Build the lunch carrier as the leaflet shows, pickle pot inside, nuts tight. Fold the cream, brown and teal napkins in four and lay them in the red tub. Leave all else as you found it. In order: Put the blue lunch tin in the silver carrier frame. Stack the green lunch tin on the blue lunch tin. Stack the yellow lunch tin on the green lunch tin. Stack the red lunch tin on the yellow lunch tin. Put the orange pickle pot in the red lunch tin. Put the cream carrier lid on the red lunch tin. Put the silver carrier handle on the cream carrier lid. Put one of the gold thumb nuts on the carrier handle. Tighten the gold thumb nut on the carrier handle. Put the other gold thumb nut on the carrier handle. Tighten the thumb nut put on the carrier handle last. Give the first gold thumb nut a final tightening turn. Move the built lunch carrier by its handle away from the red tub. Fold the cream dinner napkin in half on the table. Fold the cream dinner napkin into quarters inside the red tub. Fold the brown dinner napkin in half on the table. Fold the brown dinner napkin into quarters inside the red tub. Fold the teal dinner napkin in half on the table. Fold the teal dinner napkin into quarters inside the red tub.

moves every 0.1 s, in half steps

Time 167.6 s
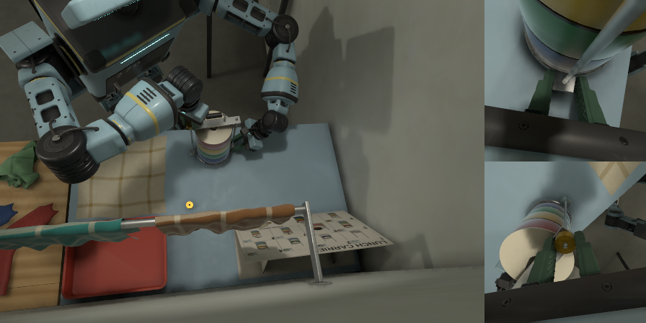C568 R483720366500600499411501546025e427658314 L519772373437577488482500598027e557703452

hold
R502500501500500500510
R502500501500500500507
hold
hold
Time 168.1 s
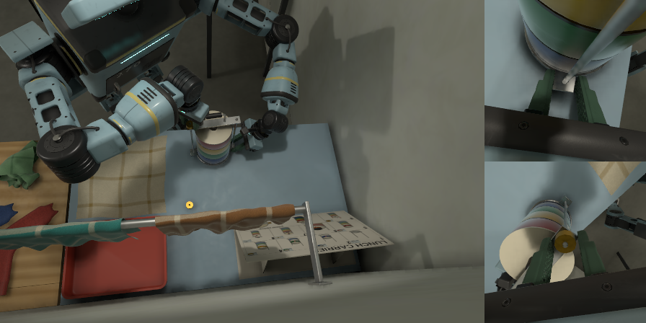C568 R483720367500600499411501546032e427657315 L519772373437577488482500598027e557703452

hold
hold
R500490500
R500480500
R500468500
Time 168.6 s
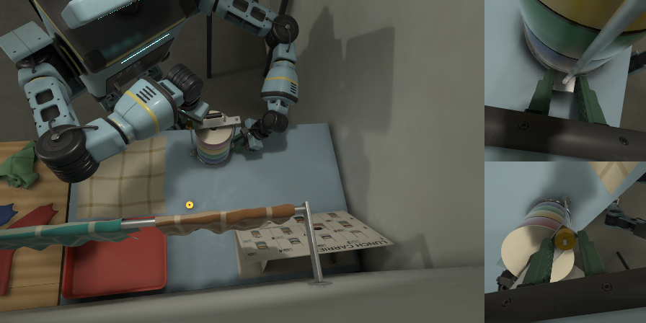C568 R483717367500600499411501546032e427656315 L519772373437577488482500598027e557703452

R498460499502498501500
R499460492500494500500
R497464482500490500500
R496476469500484500500
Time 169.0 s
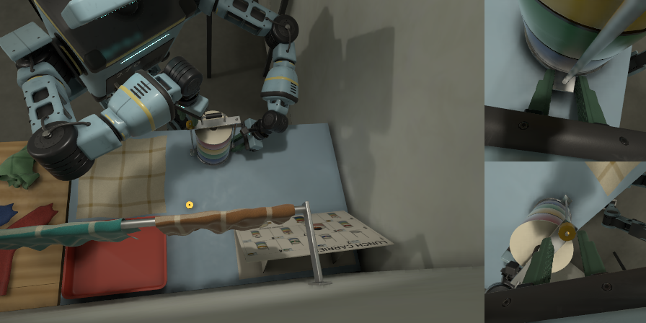C568 R483710365500600499410501543032e424654315 L519772373437577488482500598027e557703452

R495486458500478500500
R496494448500474500500
R495500442500470500500e468510482
R495506442500468500500
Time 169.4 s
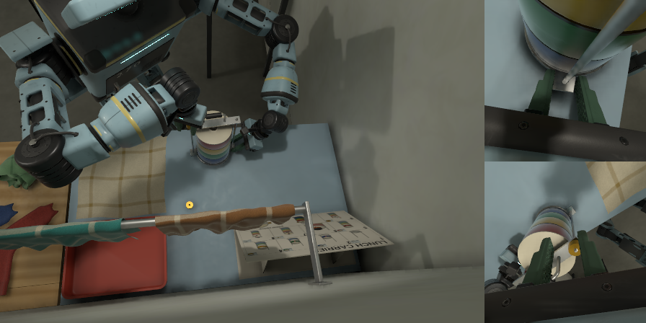C568 R482707354500600500403500524032e418656311 L519772373437577488482500598027e557703452

R496512441500468500500
R498528442500470500500
R499540443498472499500
R500556446498472499500
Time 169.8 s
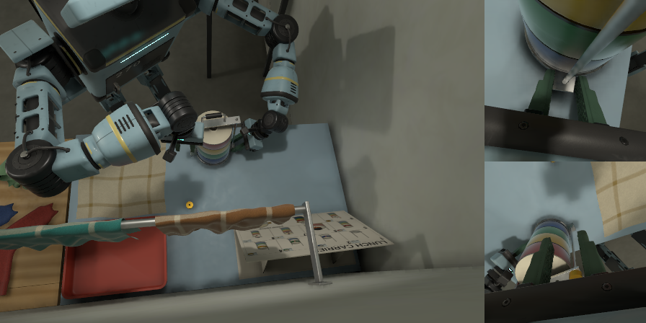C568 R481713341500600500400500501032e412662307 L519772373437577488482500598027e557703452

R501564444498472499500
R501568444500472500500
R501570444500472500500e485536490
R501570447498472499500e488532493
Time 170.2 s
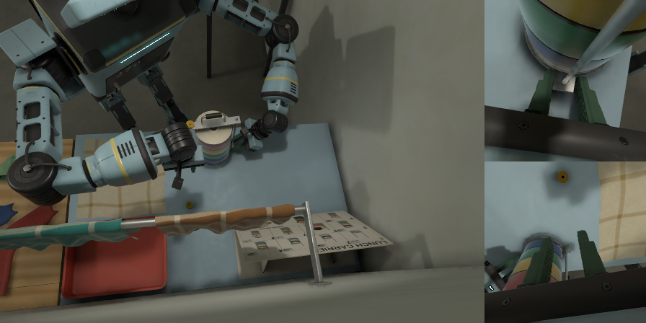C568 R481728329500600500402500480032e408671304 L519772373437577488482500598027e557703452

R501572450498472499503e489534494
R502574458498474499500
R502578466500474500504
R500582474500476500500
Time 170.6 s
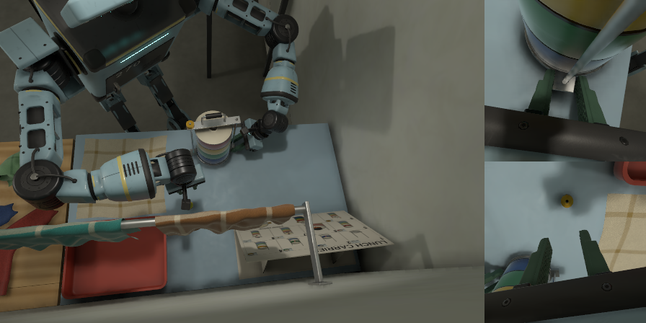C568 R481744320500600500408500460037e407679303 L519772373437577488482500598027e557703452

R501584480498478499500
R501580486498478499500
R500572487500480500504
R500556490500486500500
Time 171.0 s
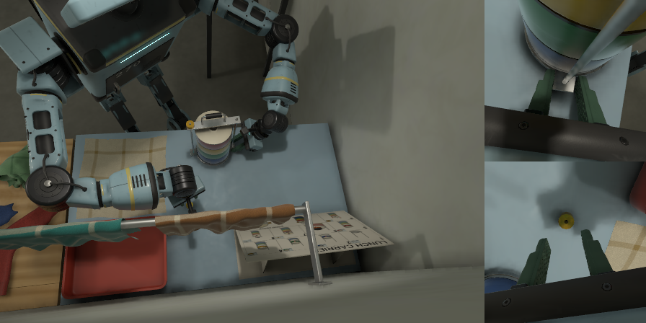C568 R481762316500600500416500445041e408688303 L519772373437577488482500598027e557703452

R501540493498490499500
R501522498
hold
hold
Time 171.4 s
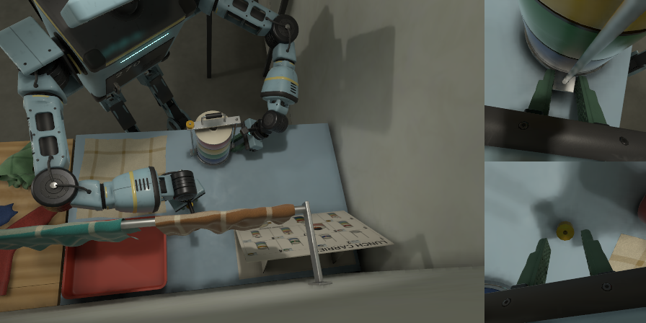C568 R481767315500600500419500442041e408691304 L519772373437577488482500598027e557703452

hold
R500504500
R501510498500500500497
R501518498
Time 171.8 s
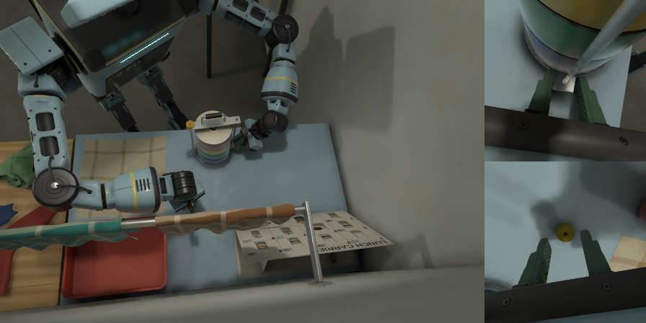C568 R482769315500600500419500442038e408691304 L519772373437577488482500598027e557703452

R500524500
R498526499
R500524500e506506502
R500520500
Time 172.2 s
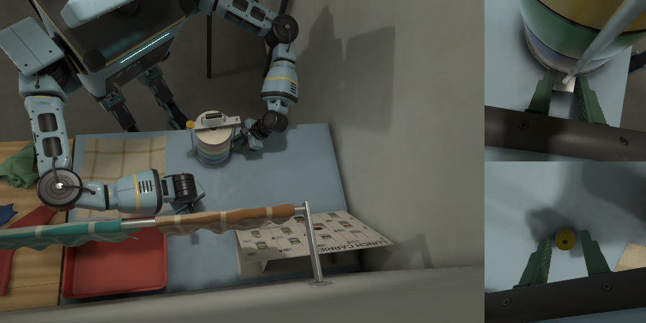C568 R482774315500600500419500441038e409694305 L519772373437577488482500598027e557703452

R501514498
R501508498
hold
hold
R499500502500500500475
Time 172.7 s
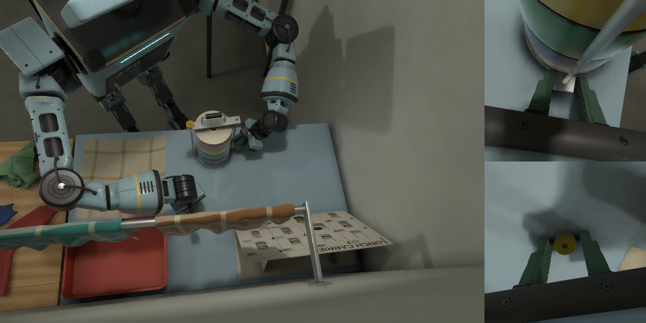C568 R482776315500600500419500442038e410694305 L519772373437577488482500598027e557703452

hold
R500500500
hold
hold
hold
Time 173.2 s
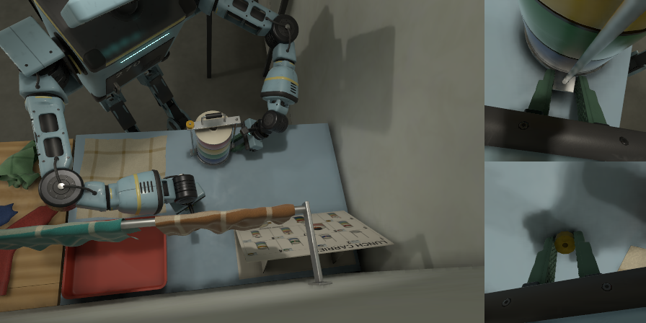C568 R481776315500600500419500442023e410694305 L519772373437577488482500598027e557703452

R500488500
R500474500
R503456502500498500500
R505444507500494500500
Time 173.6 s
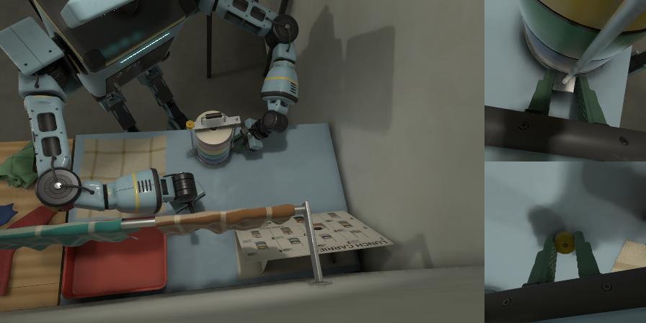C568 R482770315500600500419500441023e409692304 L519772373437577488482500598027e557703452

R510430510500486500500
R513422516500480500500
R520418523502474501500
R523416526500472503500
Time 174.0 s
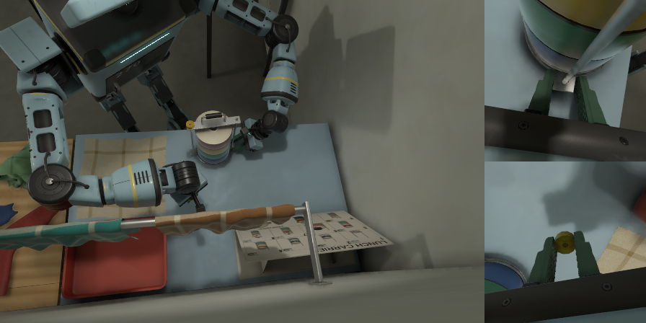C568 R485754319501600500428500430023e410684304 L519772373437577488482500598027e557703452

R524414527499470502500e525452507
R526414528500468500500e524452509
R528418532500468500500e528456512
R531424538500470500500
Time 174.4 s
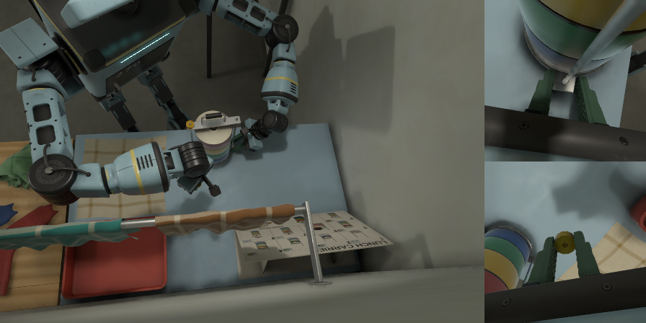C568 R490735325500600500447500415023e416674306 L519772373437577488482500598027e557703452

R538428543500470500500
R538432546500468500500
R540432550500468500500
R541434551500468500500
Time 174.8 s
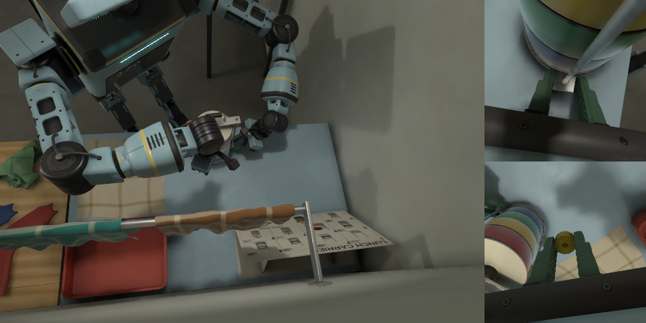C568 R499720335500600500468500405023e426667311 L519772373437577489482500598027e557703452

R543438552500468500500
R543442555500470500500
R540456562500470500500
R538470568498470499500
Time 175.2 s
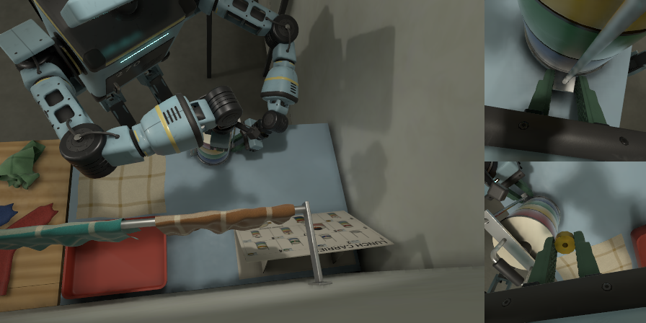C568 R508708347500600500491500400023e437661320 L519772373437577489482500598027e557703452

R537484576500470497500
R536494580501470498500e549492547
R535502579500472500500e545492549
R530504572500474500500
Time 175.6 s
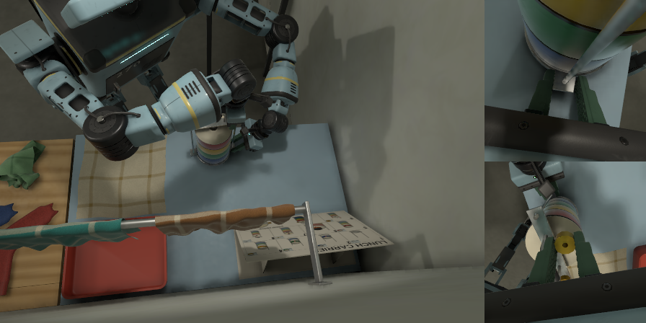C568 R515705362500600500511500401023e447660330 L519772373437577489482500598027e557703452

R524502557500480500500
R517502539500486500500
R508502519
hold
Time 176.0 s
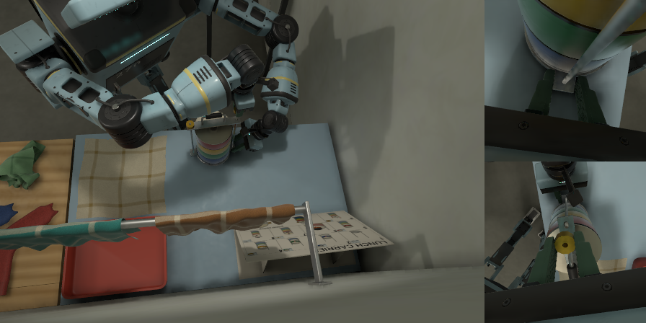C568 R519706374500600499525499403023e453660337 L519772373437577489482500598027e557703452

R500500500
hold
hold
R501508498
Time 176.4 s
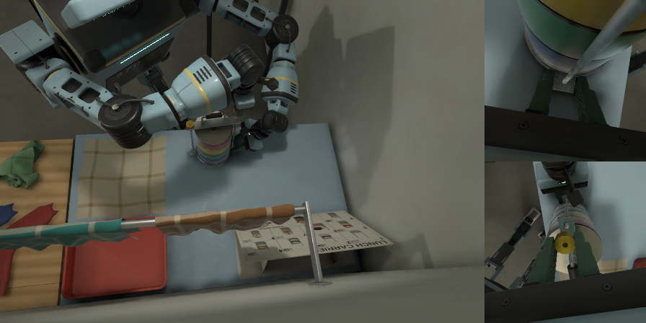C568 R519706374500600500525500403023e453660337 L519772373437577489482500598027e557703452

R501516498
R501524498
R502528497
R502528497
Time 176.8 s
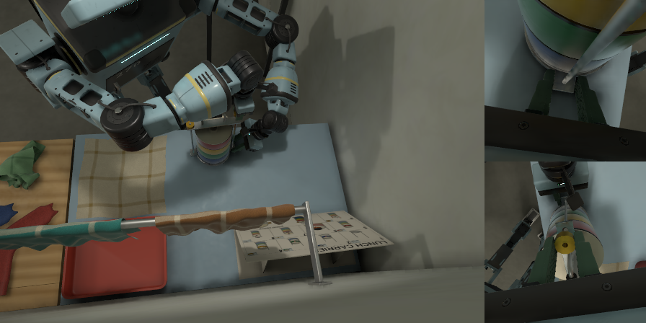C568 R520712373500600499525500403023e453662336 L519772373437577489482500598027e557703452

R501524498
R500518500
R500512500
R501508498
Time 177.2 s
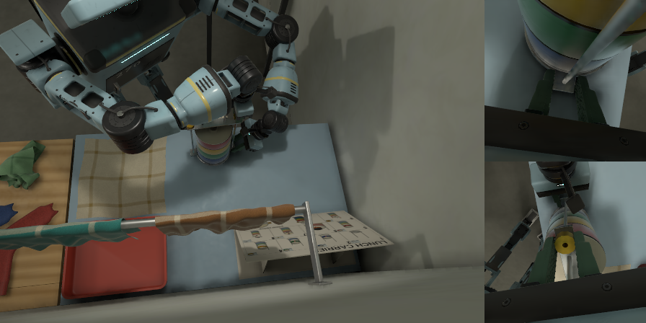C568 R520715373500600500525500403023e453665335 L519772373437577489482500598027e557703452

R501508498
R500508500
R500510500
R500514500
R500518500
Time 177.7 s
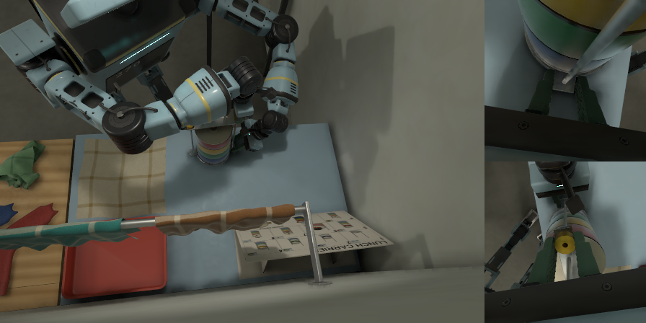C568 R520716373500600500525499403023e453665335 L519772373437577489482500598027e557703452

R500522500
R500526500
R500528500
R500528500
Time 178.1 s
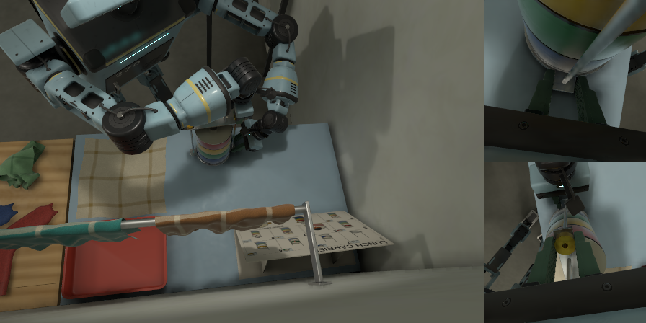C568 R520716373501600500525500403024e453665335 L519772373437577489482500598027e557703452

R500528500
hold
hold
hold
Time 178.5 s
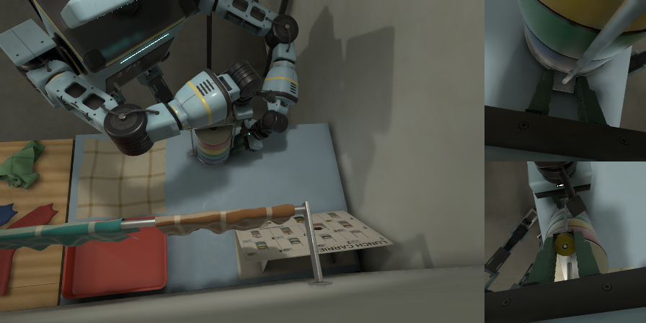C568 R520719373500600500525500403023e453667335 L519772373437577489482500598027e557703452

R503500500
R501494498
R501488498
R501482498
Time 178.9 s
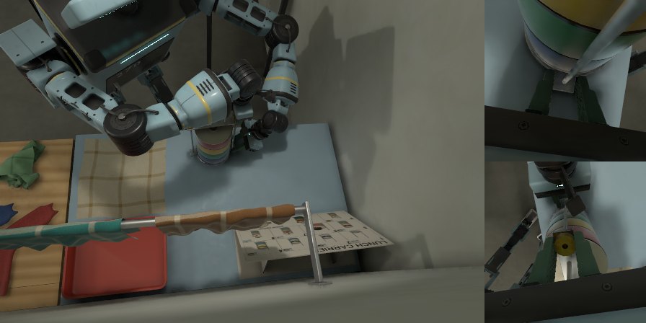C568 R520718373500600500525500403023e453667335 L519772373437577489482500598027e557703452

R502484501501500496500
R500488500501500493500
R500492500500500490500
R500494500500500487500
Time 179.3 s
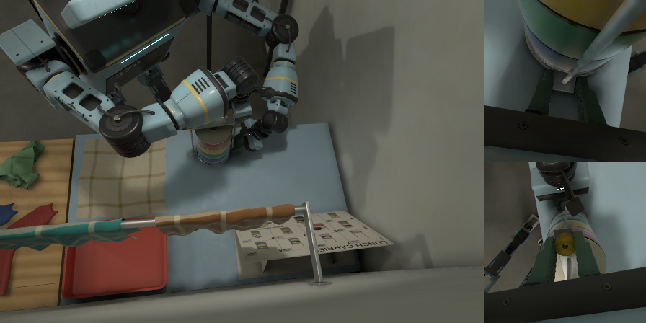C568 R520716373506600500525498403023e452665333 L519772373437577489482500598027e557703452

R500496500500500487500
R500496500500500490500
R500498500
R500500500501500498500
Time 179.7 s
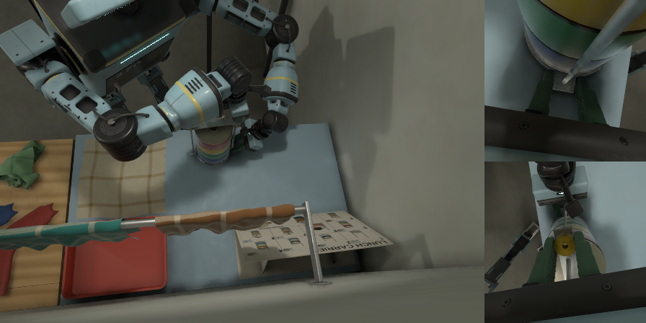C568 R520715373512599500525497403023e449665330 L519772373437577489482500598027e557703452

hold
hold
R500502503
hold
R499504502
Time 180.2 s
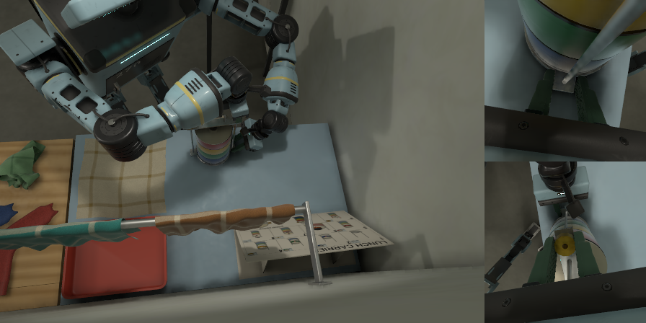C568 R520715373512599501525497403023e449665330 L519772373437577489482500598027e557703452

R500504500
R500504500
R502504501
R500504500
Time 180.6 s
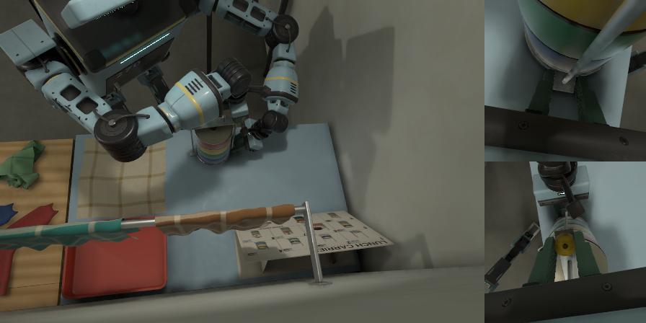C568 R520716373512599501525497403023e449666330 L519772373437577489482500598027e557703452

R500504500
hold
R500502500
R500504500
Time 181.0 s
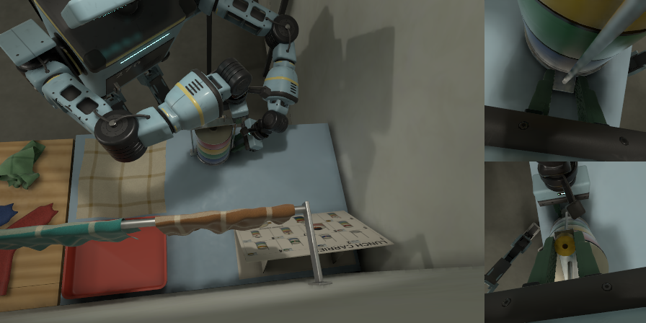C568 R520717373512599501525497403023e449666330 L519772373437577489482500598027e557703452

hold
R500502500
R500502500
hold
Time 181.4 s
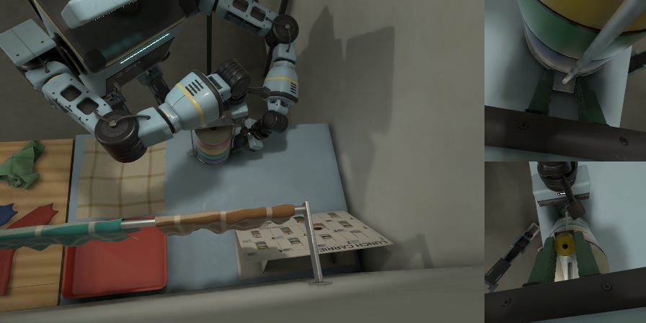C568 R520718373512599501525497403023e449666330 L519772373437577489482500598027e557703452

hold
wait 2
R500502500
hold
R500504500
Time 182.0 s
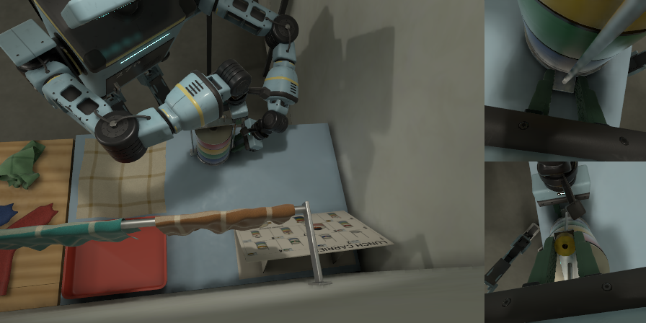C568 R520718373512599501525497403023e449667330 L519772373437577489482500598027e557703452

R500504500
R501504498
R501504498
hold
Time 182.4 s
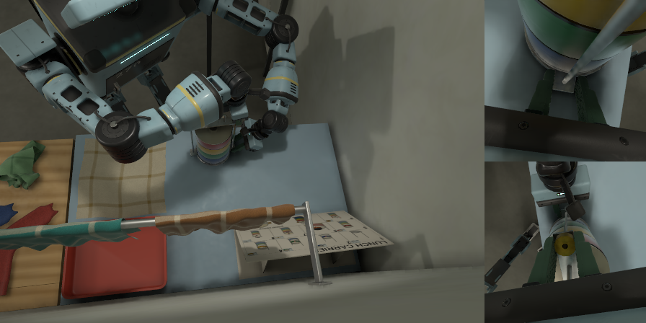C568 R520719373512599500525497403023e449667330 L519772373437577489482500598027e557703452

R500502500
R500502500
hold
hold
R500500500500500500510
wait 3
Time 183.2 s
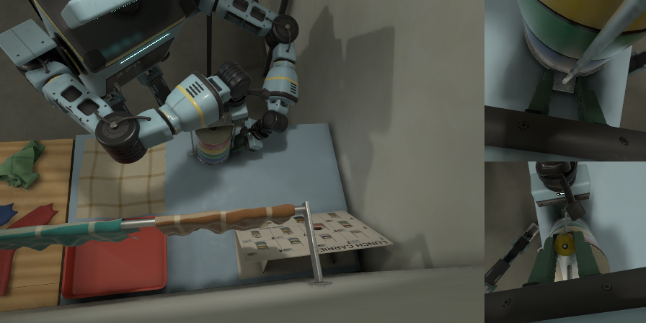C568 R520719373512599501525497403023e449667330 L519772373437577488482500598027e557703452

hold
hold
hold
hold
R500500500500500500485
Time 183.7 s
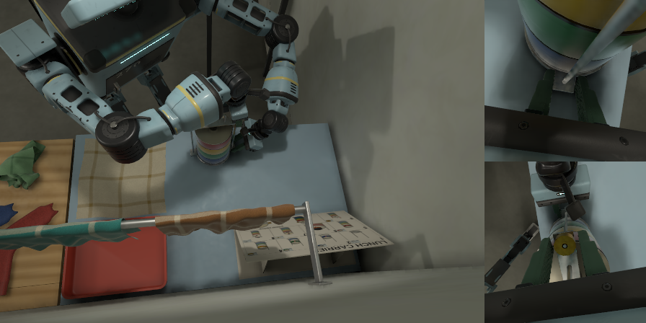C568 R520719373512599501525497403033e449667330 L519772373437577488482500598027e557703452

R500500500500500503500
R500500500499500507496
R500500500498500512500
R502498501499500514506
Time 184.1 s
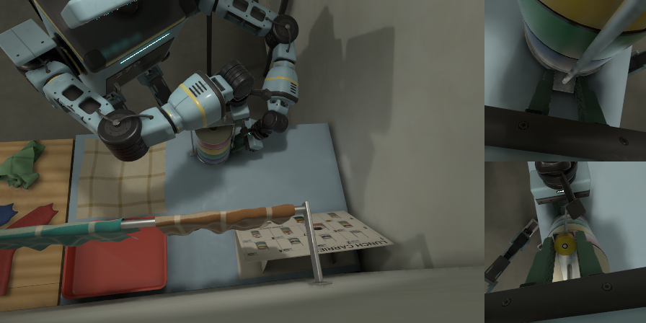C568 R520719373507600500525498403027e451667332 L519772373437577489482500598027e557703452

R499498502500500513500
R499498502501500508500
R500500500499498504500
hold
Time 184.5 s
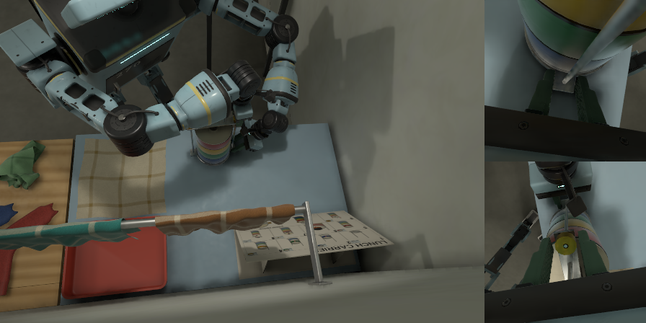C568 R520719373500600500525500403033e453667335 L519772373437577489482500598027e557703452

R500500500
hold
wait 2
R498500499500502500479
hold
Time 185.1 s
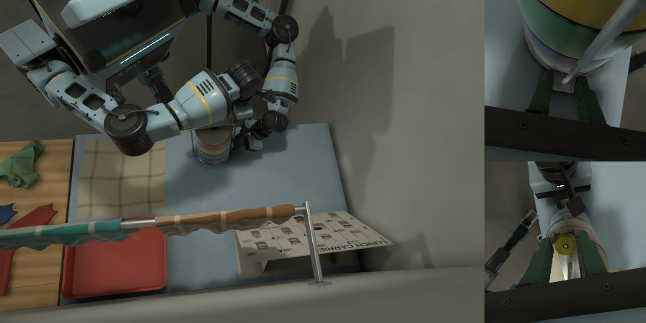C568 R520719373500600500525500403032e453667335 L519772373437577489482500598027e557703452

R498500499500500500500
R500500500
hold
R500502500
R500504500500508500500
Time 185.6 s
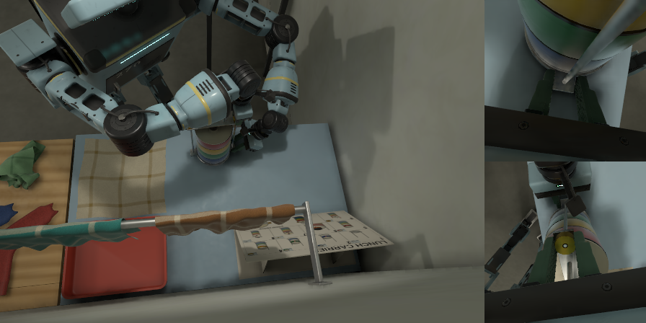C568 R520719373500600500525500403023e453667335 L519772373437577489482500598027e557703452

R500504500500546500500
R500504500502586501500e499488502
R500504500502606501500
R500504500502608501500
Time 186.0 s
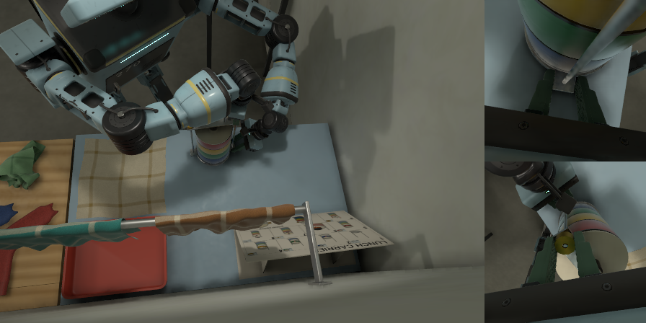C568 R520719373501600499472500404023e453665335 L519772373437577489482500598027e557703452

R500504500502610501500
R500504500502610501500
R500504500502610501500
R500504500502610501500
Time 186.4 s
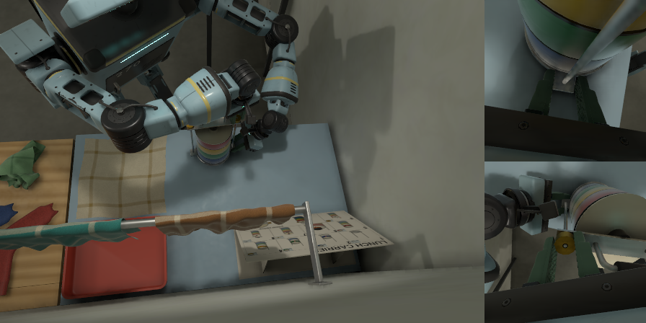C568 R520719373500600499411500455023e453663335 L519772373437577489482500598027e557703452

R500504500503610500500e499488502
R499504502503610500500
R499504502503610500500
R499504502502608501500e498482506
